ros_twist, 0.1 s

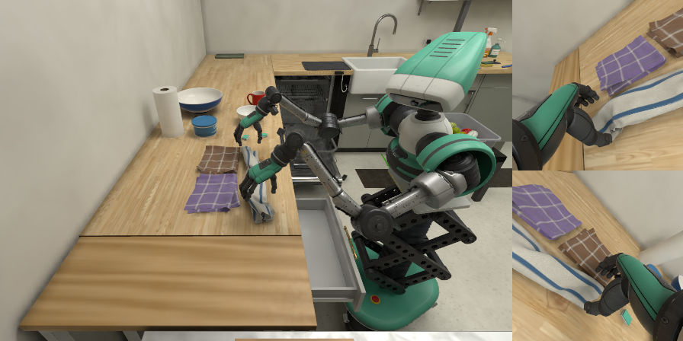R 697 -144 988, 0 -1 -100, 98 20 -1, 66, tips 15 6 124, 21 87 125, 4 87 125, -12 87 121, -28 90 109. L 647 197 988, 0 -1 -100, -98 -19 0, 76, tips 15 -1 124, 21 -92 126, 4 -92 125, -13 -93 122, -28 -94 107. Base. Camera 634 891 1557, 3 -82 -57, -100 -3 -1

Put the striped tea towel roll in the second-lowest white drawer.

right_twist: {linear: {x: -0.008, y: 0.009, z: -0.080}, angular: {x: 0.00, y: 0.00, z: 0.00}}
right_gripper: {position: 0.066}
right_thumb: {thumb_x: 0.000, thumb_y: 0.000, thumb_z: 0.000}
right_index: {index_x: 0.000, index_y: 0.000, index_z: 0.000}
right_middle: {middle_x: 0.000, middle_y: 0.000, middle_z: 0.000}
right_ring: {ring_x: 0.000, ring_y: 0.000, ring_z: 0.000}
right_little: {little_x: 0.000, little_y: 0.000, little_z: 0.000}
left_twist: {linear: {x: -0.002, y: 0.007, z: -0.075}, angular: {x: 0.00, y: 0.00, z: 0.00}}
left_gripper: {position: 0.076}
left_thumb: {thumb_x: 0.000, thumb_y: 0.000, thumb_z: 0.000}
left_index: {index_x: 0.000, index_y: 0.000, index_z: 0.000}
left_middle: {middle_x: 0.000, middle_y: 0.000, middle_z: 0.000}
left_ring: {ring_x: 0.000, ring_y: 0.000, ring_z: 0.000}
left_little: {little_x: 0.000, little_y: 0.000, little_z: 0.000}
cmd_vel: {linear: {x: 0.000, y: 0.000}, angular: {z: 0.00}}
